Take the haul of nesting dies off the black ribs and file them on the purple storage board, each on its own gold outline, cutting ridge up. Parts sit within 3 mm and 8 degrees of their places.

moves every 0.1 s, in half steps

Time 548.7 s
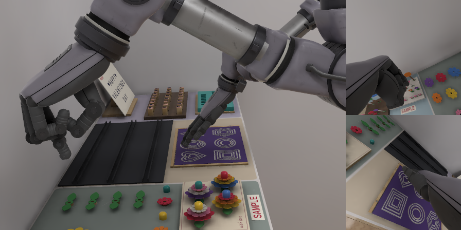C517 R525614552527596504405525518030t557603574i530643597m505653602r480645598l456622585e599511544 L462554393500600500599500512000t521456580i520453625m505456574r489460566l473463559e556541412

R515534484518518518500t497501500
R514532483516516515500
R511530485515516513500t499501500
R505522489511512512500
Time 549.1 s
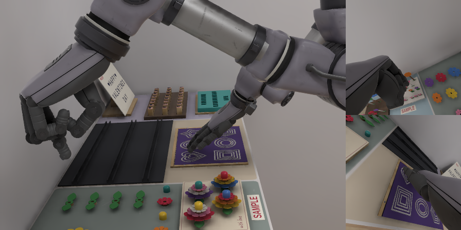C517 R528621548517598513406512533029t555604574i530643597m505653602r480645598l456622585e599513535 L462554393500600500599500512000t521456580i520453625m505456574r489460566l473463559e556541412

R502514492508508509500
R501506498
R500502500t500500501
hold
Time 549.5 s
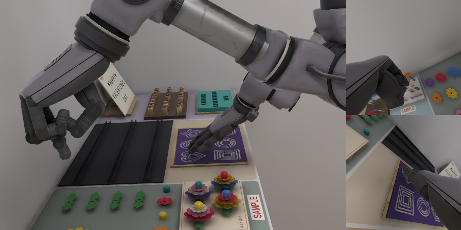C517 R528623548515598515407509535029t556604575i530643597m505653602r480645598l456622585e598514534 L462554393500600500599500512000t521456580i520453625m505456574r489460566l473463559e556541412

hold
R508502515499480498500t500500499
R516504528497464495500
R514504523497474497500
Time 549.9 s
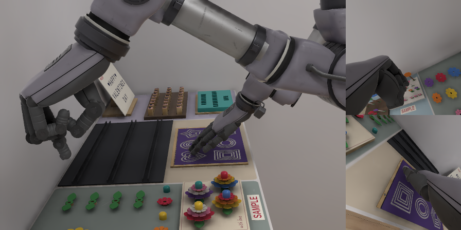C517 R530623552514598516403511519029t555604574i530643597m505653602r480645598l456622585e598512541 L462554393500600500599500512000t521456580i520453625m505456574r489460566l473463559e556541412

R503506505
R499506498
R499504502
R499504502
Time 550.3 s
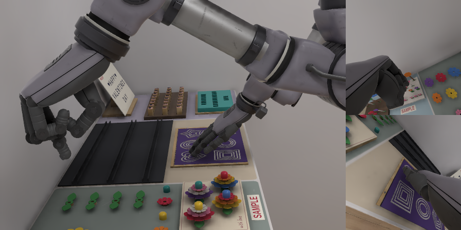C517 R530624552514598516402511518029t555604574i530643597m505653602r480645598l456622585e598512543 L462554393500600500599500512000t521456580i520453625m505456574r489460566l473463559e556541412

R500504500
hold
Rm500499501
Rm500499502
hold
Rm500500501
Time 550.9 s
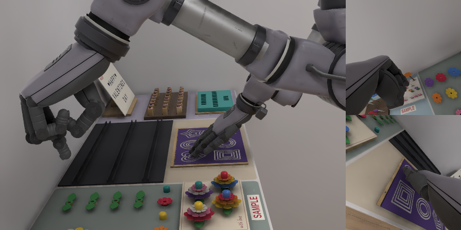C517 R530625552514598516402511518029t555604574i530643597m505653602r480645598l456622585e598513543 L462554393500600500599500512000t521456580i520453625m505456574r489460566l473463559e556541412

hold
Rm500501499
R500502500504500501500
R501504498506500500500m500499500
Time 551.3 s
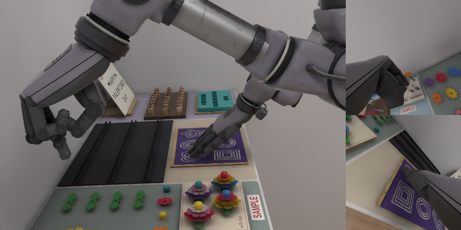C517 R530625552513598517402510518030t555604574i530643597m505654602r480645598l456622585e598513543 L462554393500600500599500512000t521456580i520453625m505456574r489460566l473463559e556541412

Rm500501498
Ri500501499m500501499
Ri500501498m500499501
Ri500499500
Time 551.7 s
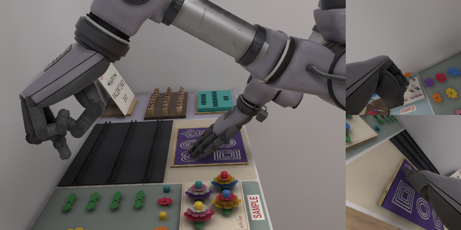C517 R530625552514597519402510519031t555604574i530644596m505655601r480645598l456622585e597513542 L462554393500600500599500512000t521456580i520453625m505456574r489460566l473463559e556541412

Rm500500499
Rm500499501
R500502500502500501500
R500504500506500502500
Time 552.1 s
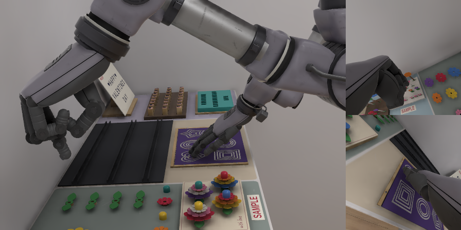C517 R530625552514597519402510519030t555604574i530643597m505654601r480645598l456622585e597513542 L462554393500600500599500512000t521456580i520453625m505456574r489460566l473463559e556541412

R502504501510500501500
R502504501508500500500i500501500
hold
Ri500499501
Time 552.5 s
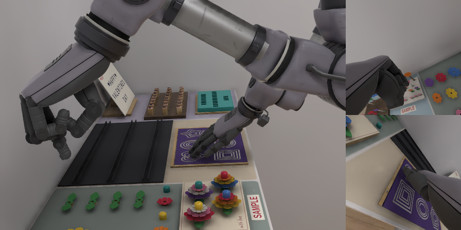C517 R530626552512596524402508519030t555604574i530645596m505654601r480645598l456622585e597514541 L462554393500600500599500512000t521456580i520453625m505456574r489460566l473463559e556541412

Ri500498502
hold
Rm500499501
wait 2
R503502505500494500500
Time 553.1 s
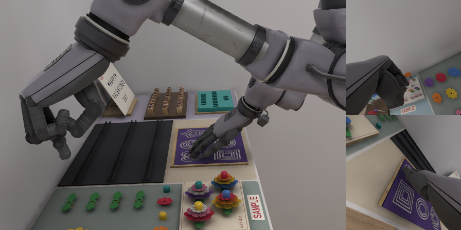C517 R530626552512596524402508518029t555604574i530644596m505653602r480645598l456622585e597514542 L462554393500600500599500512000t521456580i520453625m505456574r489460566l473463559e556541412

R505502510501488498500
R505500512501488498500m500500501
R503502511500488500500i500498502
R503502511500488500500
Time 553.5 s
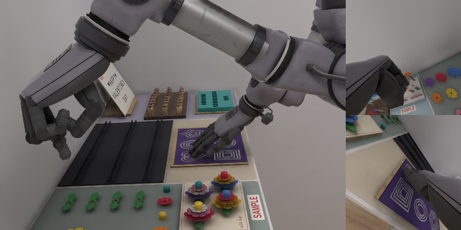C517 R530626555510596526401507509030t555604574i530643597m505654602r480645598l456622585e597513547 L462554393500600500599500512000t521456580i520453625m505456574r489460566l473463559e556541412

R503500511498488499500m500498502
R501502511498488499500m500497502
R500502513501486498500m500498501
R503502511501486498500m500501499
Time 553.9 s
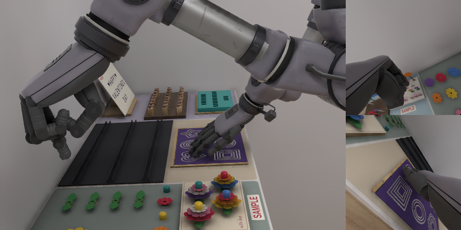C517 R530626557507596527400508499028t555604574i530643597m505652603r480645598l456622585e596511553 L462554393500600500599500512000t521456580i520453625m505456574r489460566l473463559e556541412

R503502511498488499500m500501500
Rm500501499
R501502502501498498500
hold
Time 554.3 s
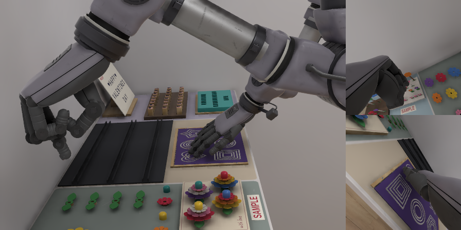C517 R531626558506596527400508494029t555604574i530643597m505654602r480645598l456622585e595510557 L462554393500600500599500512000t521456580i520453625m505456574r489460566l473463559e556541412

hold
hold
R500500500
R498498499i500500501
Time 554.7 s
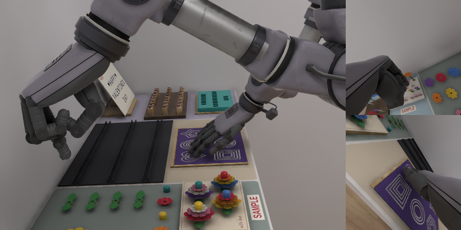C517 R531625558506596527400508494029t555604574i530642598m505654601r480645598l456622585e595510557 L462554393500600500599500512000t521456580i520453625m505456574r489460566l473463559e556541412

R498494499
R498492499
R499494498500504500500i500501498
R498498493500510500500i500502497
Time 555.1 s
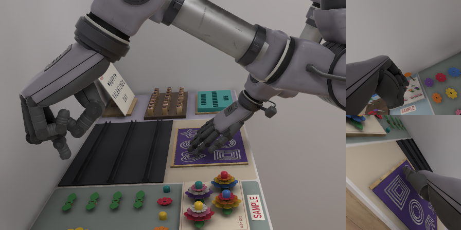C517 R530624558507596526400508497029t555604574i530642598m505654601r480645598l456622585e596510556 L462554393500600500599500512000t521456580i520453625m505456574r489460566l473463559e556541412

R498498485500516500500i500502498
R498498480500522500500i500501498
R497498476500526500500i500502498
R496498474500530500500i500500499
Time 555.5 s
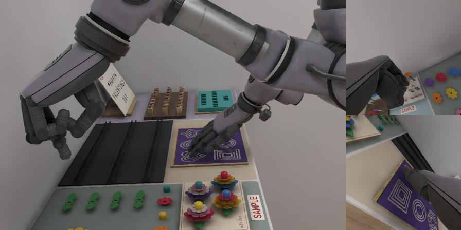C517 R530624553512596524401508514030t555604574i530644596m505654601r480645598l456622585e598512546 L462554393500600500599500512000t521456580i520453625m505456574r489460566l473463559e556541412

R494500473500530500500
R492500472500530500500i500499501
R491502474500528500500
R492504479500524500500
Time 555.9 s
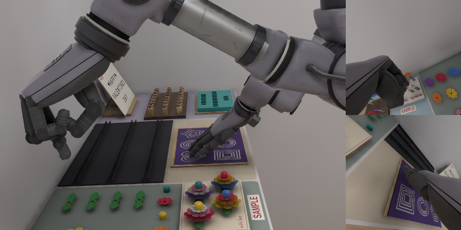C517 R528624547517597520407508536029t555604574i530643597m505654601r480645598l456622585e597515533 L462554393500600500599500512000t521456580i520453625m505456574r489460566l473463559e556541412

R494502486500516500500
R497500491500512500500
R497500495
hold
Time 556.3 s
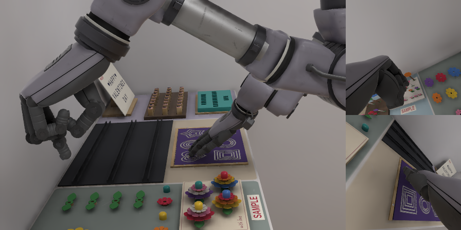C517 R528624545518597519410508543029t555604574i530643597m505654601r480645598l456622585e596516529 L462554393500600500599500512000t521456580i520453625m505456574r489460566l473463559e556541412

R499500502
hold
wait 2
R500502500
R500504500500498500500
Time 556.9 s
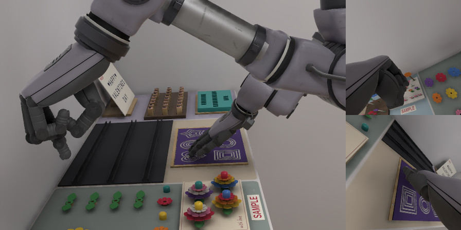C517 R528624546518597519410508542029t555604574i530643597m505654601r480645598l456622585e596516529 L462554393500600500599500512000t521456580i520453625m505456574r489460566l473463559e556541412

R499506502
R499506502
R500504500
R501504498
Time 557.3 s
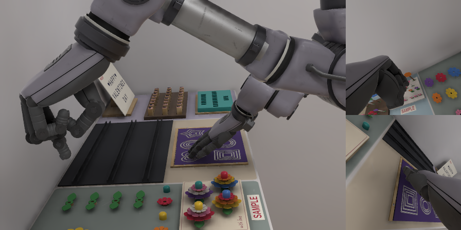C517 R528625546518597519409508542030t555604574i530643597m505654601r480645598l456622585e595517530 L462554393500600500599500512000t521456580i520453625m505456574r489460566l473463559e556541412

hold
hold
Rm500499501
hold
hold
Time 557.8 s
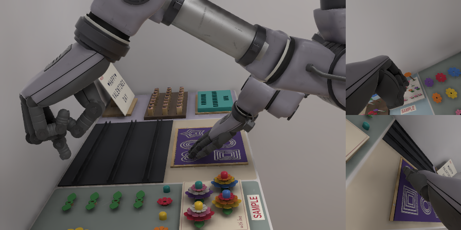C517 R527626546517597519409508542030t555604574i530644597m505653602r480645598l456622585e595517530 L462554393500600500599500512000t521456580i520453625m505456574r489460566l473463559e556541412

R502502501500496500500
R503502503500494500500
R505500504501494498500
R503500503501494498500
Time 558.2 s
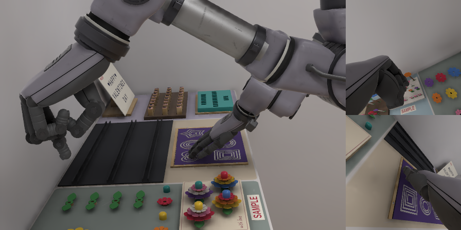C517 R528626546516596520408508538030t555604574i530644597m505653602r480645598l456622585e596516531 L462554393500600500599500512000t521456580i520453625m505456574r489460566l473463559e556541412

R503502503498496499500i500499501
R505502506498496499500
R505502504500494500500
R505502504501494498500
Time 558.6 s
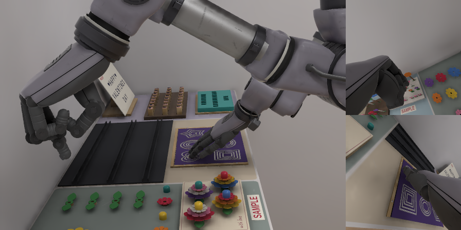C517 R529626547515597521406507534030t555604574i530644596m505653602r480645598l456622585e596516533 L462554393500600500599500512000t521456580i520453625m505456574r489460566l473463559e556541412

hold
hold
Ri500498502m500500501
hold
hold
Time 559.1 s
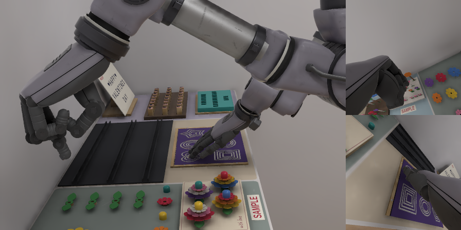C517 R529626547516597521406508534030t555604574i530643596m505654601r480645598l456622585e596516533 L462554393500600500599500512000t521456580i520453625m505456574r489460566l473463559e556541412

R500498500
R500496500i500498502
R500494500i500498502m500501498
R499494502500498500500
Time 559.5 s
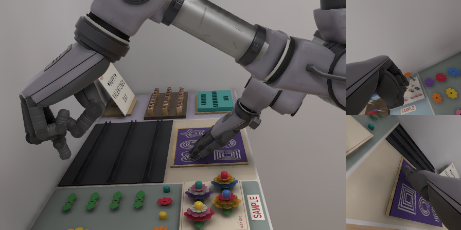C517 R529625547516597521406508534029t555604574i530642598m505653603r480645598l456622585e597515533 L462554393500600500599500512000t521456580i520453625m505456574r489460566l473463559e556541412

R501496504502496501500i500501499
R501498509506494500500m500501498
R504498516509492499500m500502497
R504498522513488498500i500501499
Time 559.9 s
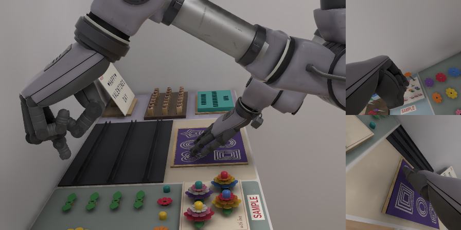C517 R529624550515596525405507530028t555604574i530642597m505651605r480645598l456622585e597515535 L462554393500600500599500512000t521456580i520453625m505456574r489460566l473463559e556541412

R505500525513486498500m500503497
R504502522513486500500
R503504518511490499500m500503496
R502502513506494500500m500502497
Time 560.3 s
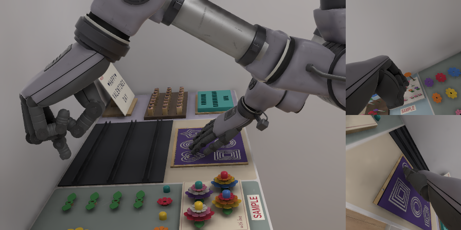C517 R530624555513592536402506521029t555604574i530643597m505654602r480645598l456622585e597515539 L462554393500600500599500512000t521456580i520453625m505456574r489460566l473463559e556541412

R500502506504496499500m500500499
Rm500499501
hold
hold
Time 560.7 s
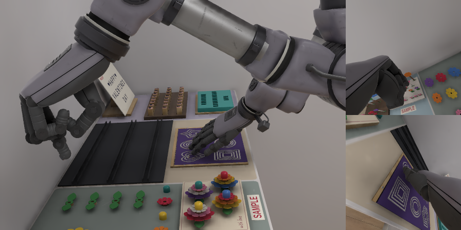C517 R530625556513592538402506520029t555604574i530643597m505654602r480645598l456622585e596515539 L462554393500600500599500512000t521456580i520453625m505456574r489460566l473463559e556541412

hold
R495502496
R492502493
R494504494
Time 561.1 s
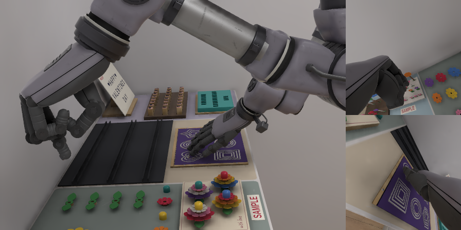C517 R529625555513592538402506520029t555604574i530643597m505653602r480645598l456622585e596515539 L462554393500600500599500512000t521456580i520453625m505456574r489460566l473463559e556541412

R499504498
R500504500
R502504501
hold
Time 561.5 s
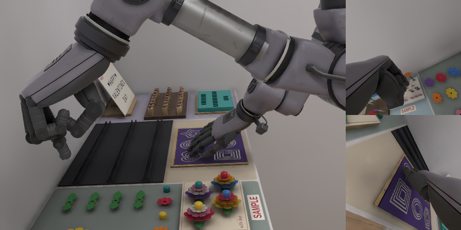C517 R529626555513592538402506520030t555604574i530644596m505653602r480645598l456622585e595516539 L462554393500600500599500512000t521456580i520453625m505456574r489460566l473463559e556541412

R504500501
R506500500i500499501
hold
Ri500499502
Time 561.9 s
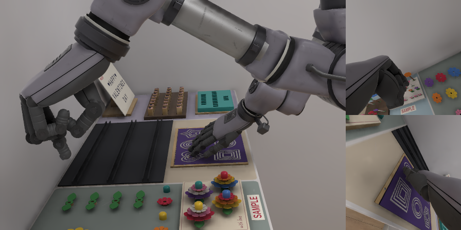C517 R530626555513592538402506520030t555604574i530644596m505653602r480645598l456622585e596516539 L462554393500600500599500512000t521456580i520453625m505456574r489460566l473463559e556541412

R502500501
hold
Ri500500501
Ri500500499
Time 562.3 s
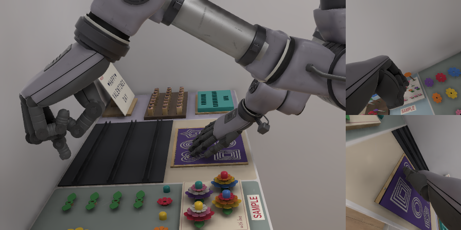C517 R530626555513592538402506520030t555604574i530644597m505653602r480645598l456622585e596515539 L462554393500600500599500512000t521456580i520453625m505456574r489460566l473463559e556541412

Ri500499501
Ri500498502
R502502501i500499500
R504502501
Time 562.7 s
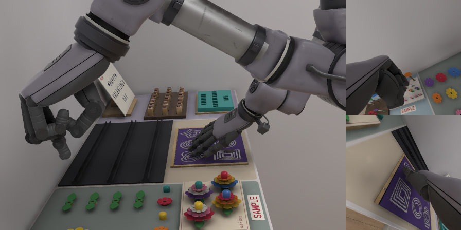C517 R530625555512592538402505519029t555604574i530642599m505653602r480645598l456622585e596515539 L462554393500600500599500512000t521456580i520453625m505456574r489460566l473463559e556541412

R506502502
R506502502i500501498
Ri500501498
Ri500501498
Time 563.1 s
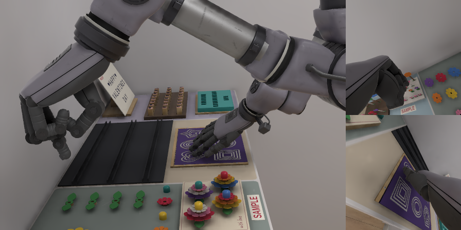C517 R530625555512592538402505519029t555604574i530643598m505653602r480645598l456622585e596515539 L462554393500600500599500512000t521456580i520453625m505456574r489460566l473463559e556541412

Ri500501498
Ri500501497
Ri500501496
Ri500502495
Ri500503494
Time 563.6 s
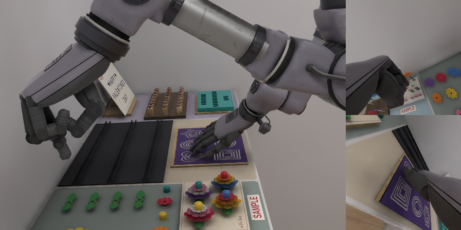C517 R531626555513592538402506520030t555604574i530644594m505653602r480645598l456622585e596515539 L462554393500600500599500512000t521456580i520453625m505456574r489460566l473463559e556541412

Ri500499500
R500500500i500500502
R502500501i500498504
hold
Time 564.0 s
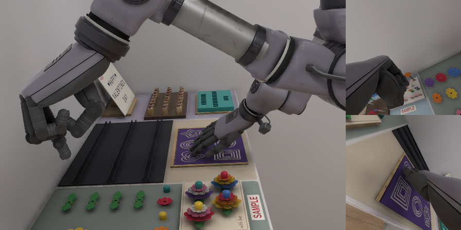C517 R531626555513592538402506520030t555604574i530644595m505653602r480645598l456622585e596515539 L462554393500600500599500512000t521456580i520453625m505456574r489460566l473463559e556541412

R503500503
Ri500499502
R503500503i500499502
hold
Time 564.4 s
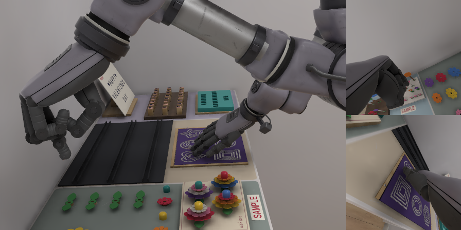C517 R531626556513592538402506520030t555604574i530644596m505653602r480645598l456622585e596515540 L462554393500600500599500512000t521456580i520453625m505456574r489460566l473463559e556541412

Ri500498502
hold
R502502501
Ri500499501
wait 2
Ri500498502
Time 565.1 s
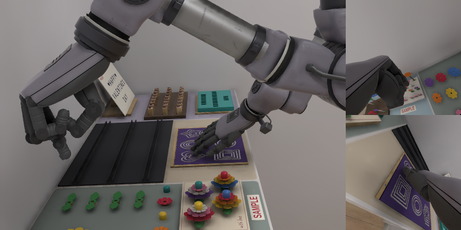C517 R531626556513592538402505519030t555604574i530644596m505653602r480645598l456622585e596515540 L462554393500600500599500512000t521456580i520453625m505456574r489460566l473463559e556541412

hold
hold
hold
hold
